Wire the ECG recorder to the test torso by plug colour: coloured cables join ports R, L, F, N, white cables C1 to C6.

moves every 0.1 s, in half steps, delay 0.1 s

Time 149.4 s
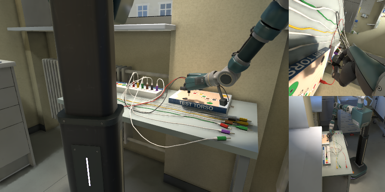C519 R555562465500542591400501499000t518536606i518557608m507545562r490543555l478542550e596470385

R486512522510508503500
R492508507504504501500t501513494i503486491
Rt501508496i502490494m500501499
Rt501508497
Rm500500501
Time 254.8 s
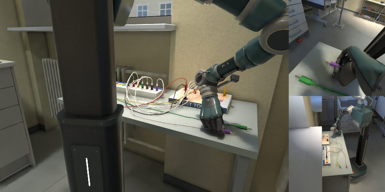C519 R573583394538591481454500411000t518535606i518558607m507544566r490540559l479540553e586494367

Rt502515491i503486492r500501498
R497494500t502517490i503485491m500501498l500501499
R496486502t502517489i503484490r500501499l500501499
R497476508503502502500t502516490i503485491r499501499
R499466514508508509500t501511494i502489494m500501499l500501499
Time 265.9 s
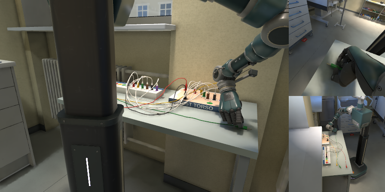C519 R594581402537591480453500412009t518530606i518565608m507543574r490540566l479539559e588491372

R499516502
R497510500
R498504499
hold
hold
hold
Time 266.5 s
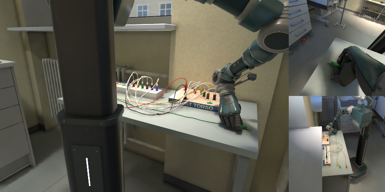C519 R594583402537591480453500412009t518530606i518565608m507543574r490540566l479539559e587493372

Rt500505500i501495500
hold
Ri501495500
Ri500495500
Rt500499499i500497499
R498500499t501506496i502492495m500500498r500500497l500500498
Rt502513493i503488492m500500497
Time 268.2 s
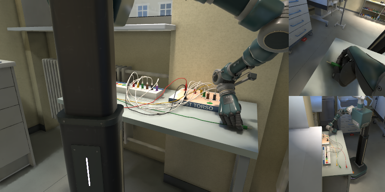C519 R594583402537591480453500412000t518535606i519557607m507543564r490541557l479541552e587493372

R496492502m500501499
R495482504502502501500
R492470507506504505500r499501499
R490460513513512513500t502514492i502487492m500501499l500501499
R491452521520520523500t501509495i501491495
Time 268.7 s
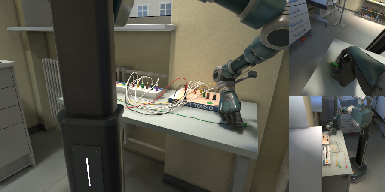C519 R593579403535592482452502412001t518535606i519557608m507545563r490542556l478542551e590487371

R491452528530528533500t501508496i501492496r500501499e522426481
R489454537540532543500t501510494i502490494e511438466
R487458543546538548500t501513492i502488492e491480443
R488458546548540549500t501515491i503486491
R488462546551542549500t502516490i501484489
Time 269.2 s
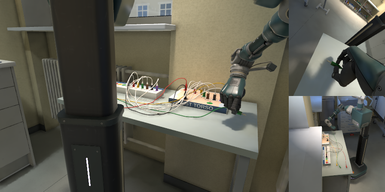C519 R589569412505600503432506427001t518535606i521557608m507546562r490543555l478542550e592476365

R486466552554542544500t503517489i499484489
R482476557558542539500t503517490
R480482565561542532500
R478488571563544526500
R475494576564546521500
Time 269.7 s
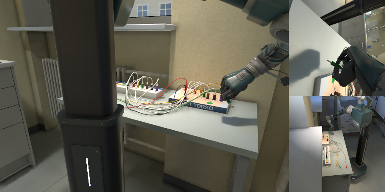C519 R585560430481580557407505463001t518536606i518557608m507546562r490543555l478542550e576495347

R475500576561544516500
R475506572553540513500
R477512563543532510500
R482516549531524509500
R488516536519516505500t502516491i504485490
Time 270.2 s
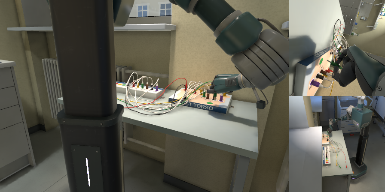C519 R580560448498544590400502497001t518536606i518557608m507546562r490543555l478542550e558514346

R491514521510508503500t501511494i502489493
R493510512504504501500t500507496i501493496
R496504505
hold
hold
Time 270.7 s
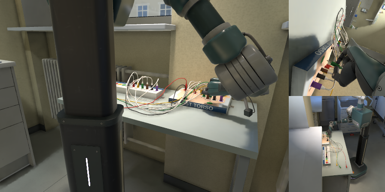C519 R579562452503538593400500503001t518535606i518557608m507546562r490543555l478542550e555518348

hold
hold
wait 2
R497500500501500498500e498490509
R497506500506500495500
R497512500513500493500
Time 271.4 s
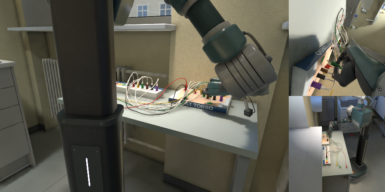C519 R580563452503536593400501503001t518535606i518557608m507546562r490543555l478542550e554516349

R497518500513500493500
R497512500509500494500
R497512500
R497512498
R498510496
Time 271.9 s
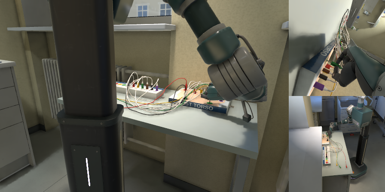C519 R579566452505530595400504503001t518535606i518557608m507546562r490543555l478542550e552519350

R498506496
hold
R498502499i502491495
Rt502510495i502490493
Rt502511494i503488492
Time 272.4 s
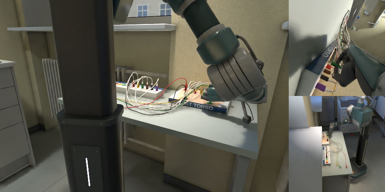C519 R579567451505530595400504503001t517535605i518557608m507546562r490543555l478542550e551519350

Rt502513493i503486491
Rt503515492i504485490
Rt503517490i504483488
hold
R498502499t503521487i505479484m500500501
R498506499498500499500t503522486i505479483
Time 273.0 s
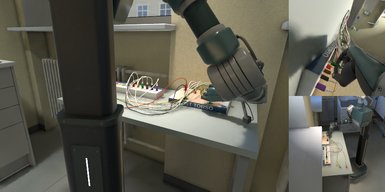C519 R579567452505530595400505503001t517535605i518557608m507546562r490543555l478542550e551519351

R498510499t504524485i506477483
R497516498i506477482
R498518496
R498522496
R498526496
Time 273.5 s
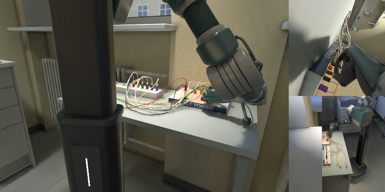C519 R579569451505530595400505503000t517536606i518557608m507546563r490543555l478542550e551520352

R498526496
R498524496
R498522496496500499500
hold
hold
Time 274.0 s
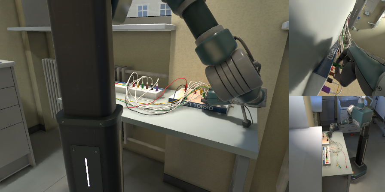C519 R579571451505530595400505503000t515536606i518558609m507546563r490543555l478542550e552520352

R500502503500500500500
hold
hold
R499502502
R497500500500500500500
hold
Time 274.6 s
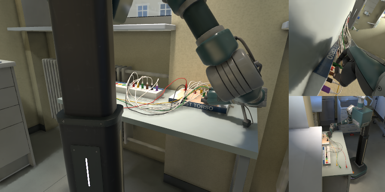C519 R580570451504530595400504503000t515536606i518558609m507546563r490543555l478542550e551520352

R499500502
hold
R497500500t506523484
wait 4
R498508499498500499500t503514492i503485491
R498516496t500501499i500498499
R498516496497500498500t500499500i500501500
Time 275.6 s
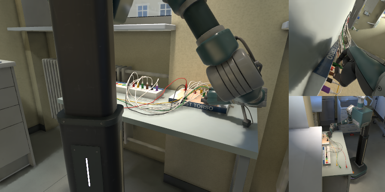C519 R579571451504530595400504503001t514536606i518558609m507546563r490543555l478542550e551520352

R498512499t501498500i500502500
R499496502501500498500t501498500i500502500
R497490500t500497500i499503500
R498488496t501495501i499506500m500499504r500499502l501498502
R498488489i500505499m500499506r500498506l500499503
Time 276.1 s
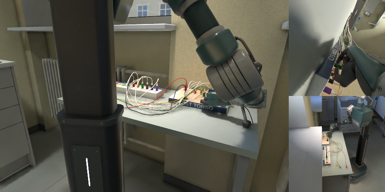C519 R579571451505530595400505503007t515531606i518562609m507545564r490543556l478542551e551520351

R498484476t502498500i500502499m500500506r500499504l500499504
R497476465497500500500m500500506r500499507l500499503
R496462452492500501500t501500500m500499505l501498504
R496448442484500501500r500499505
R497432438473500502500r500500502l501499504
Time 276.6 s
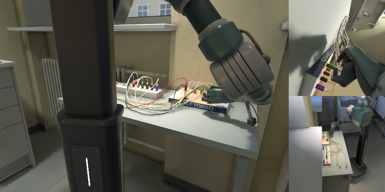C519 R579564441505536593400505503010t517529606i518564608m507544573r490540565l479539557e551513341

R499422439462502504500r500500501l500500502e529418432
R497420445450502507500m500500501l500500502e542406444
R495424451442500506500e539422465
R495434461445500506500e528452486
R499448469454502505500e517482501
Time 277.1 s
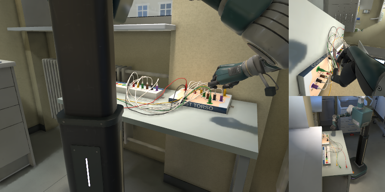C519 R578546426503570571400502502010t517529606i518564608m507544574r490540566l479539560e558494328

R499464479466502505500e512494507
R498478486478500503500e511498508
R498490493489500502500e508500506
R498496499e505502504
hold
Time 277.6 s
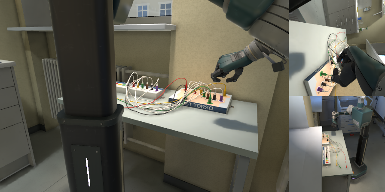C519 R578542422502582557400500503010t517529606i518564608m507544574r490540566l479539560e560493329

R498498503500500500500
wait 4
R499502502
hold
hold
hold
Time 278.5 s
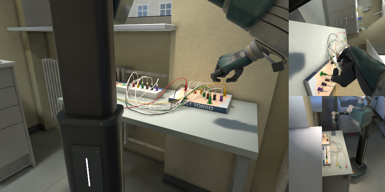C519 R578542423502582557400500503010t517529606i518564608m507544574r490540566l479539560e560493329

B500503498
B499510493
B498522485
B497534476
B497546468
B496555462
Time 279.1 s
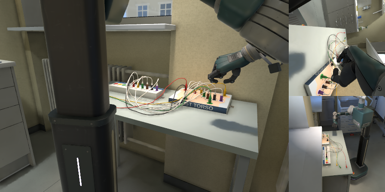C519 R571542418504582557400500508010t517529606i518564608m507544574r490540566l479539560e545493324

B496562457
B496567453
B496571450
B496572449
B496571450
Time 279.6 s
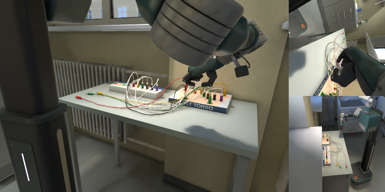C519 R543542404513582556403500523010t517529606i518564608m507544574r490540566l479539560e502493316

B496568452
B496563456
B497556460
B497548466
B497538473
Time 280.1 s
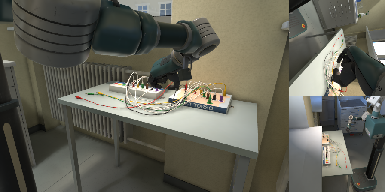C519 R515542395522582553408500538010t517529606i518564608m507544574r490540566l479539560e462494315

B498526482
B499514490
hold
hold
hold
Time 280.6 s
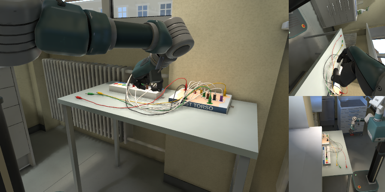C519 R506542393525582552410500543010t517529606i518564608m507544574r490540566l479539560e453494315

hold
hold
hold
hold
hold
